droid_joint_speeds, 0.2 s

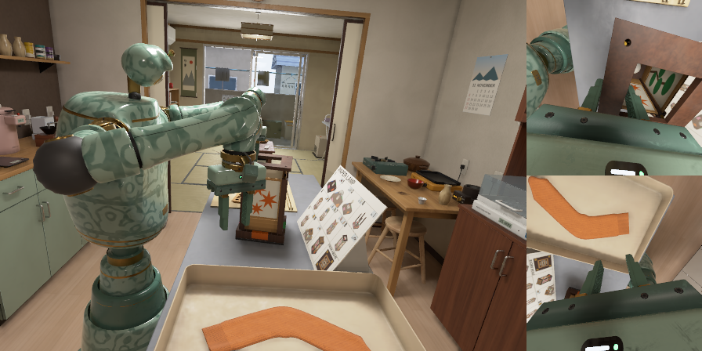R joints 117 75 -95 105 -128 130 43, 420 -418 1120, 0 0 -100, -86 -51 0, 40. L joints 107 26 -81 102 -122 125 115, 438 84 1130, 0 -1 -100, 99 -15 0, 39. Torso joints 343. Base. Camera 444 -992 1405, 5 95 -30, 100 -2 7

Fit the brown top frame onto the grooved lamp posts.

[0.00, 0.00, 0.00, 0.00, 0.00, 0.00, 0.00, 0.63, -0.03, -0.02, -0.01, 0.00, -0.02, -0.03, 0.03, 1.00, 0.000, 0.000, 0.000, 0.00]
